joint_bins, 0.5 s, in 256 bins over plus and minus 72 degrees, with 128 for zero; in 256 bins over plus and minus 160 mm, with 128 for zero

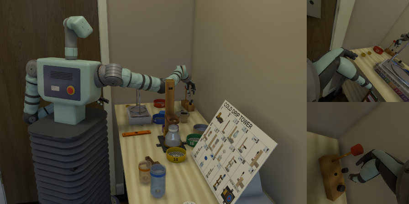R joints 54 53 -20 54 55 -79 42, 637 -536 906, -8 -19 -98, 92 -40 0, 20, tips 13 17 104, 13 62 105, 5 36 62. L joints -5 16 -36 132 26 -53 88, 334 -22 876, 8 -92 -39, -99 -13 11, 81, tips 13 10 103, 18 -89 104, 3 -90 105. Torso joints 238. Base. Camera -1294 -962 1570, 88 32 -35, 35 -94 0

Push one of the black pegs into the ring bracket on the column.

127 124 125 119 122 140 123 42 128 133 127 128 124 127 128 128 128 128 128 128 128 128 128 128 255 128 128 128 128 128 128 128 128 128 128 128 128 128
